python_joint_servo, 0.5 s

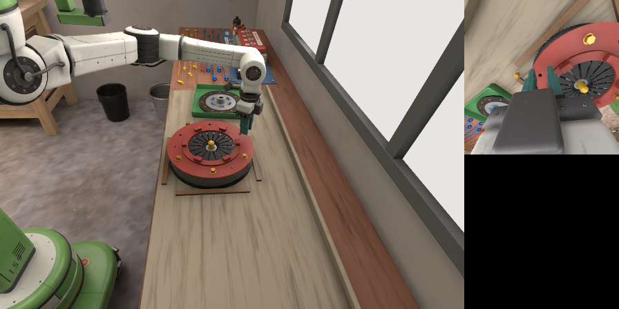R joints -70 79 92 69 -81 -84 26, 819 298 136, 0 -1 -100, -44 -90 0, 24. Torso joints 544. Base. Camera 734 -451 696, 4 73 -68, 100 0 6
arm.servo_j([-1.217, 1.387, 1.609, 1.211, -1.417, -1.468, 0.447])
arm.gripper.move(0.024)
torso.move(0.544)
base.move(0.000, 0.000, 0.000)

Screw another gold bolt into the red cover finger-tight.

arm.servo_j([-1.200, 1.369, 1.545, 0.969, -1.388, -1.476, -0.382])
